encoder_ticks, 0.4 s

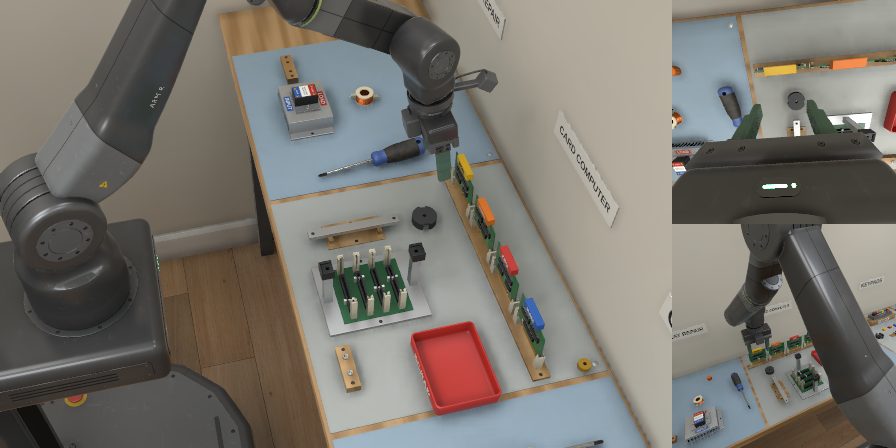R joints -17 47 78 -4 45 20, 641 102 125, 16 0 -99, 0 -100 0, 64. Torso joints 486. Base. Camera 255 -790 1121, 15 62 -77, 97 -24 0
1851,2587,2940,2002,2563,2273,64,486,0,0,2048

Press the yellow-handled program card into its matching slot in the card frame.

1849,2591,2934,2003,2559,2274,64,486,0,0,2048
